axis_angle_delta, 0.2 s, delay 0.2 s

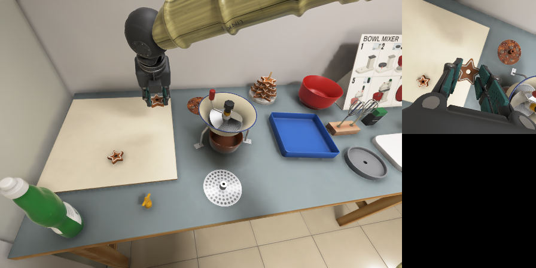R 775 -76 182, 34 -9 -94, -26 -97 0, 38. Base. Camera 314 38 555, 55 -35 -76, -45 -89 8

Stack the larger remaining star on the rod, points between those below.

position: 0.5 -8.5 5.4; rotation: -0.23 0.11 0.97 1.4; gripper: 3.7
base: 0.0 0.0 0.0
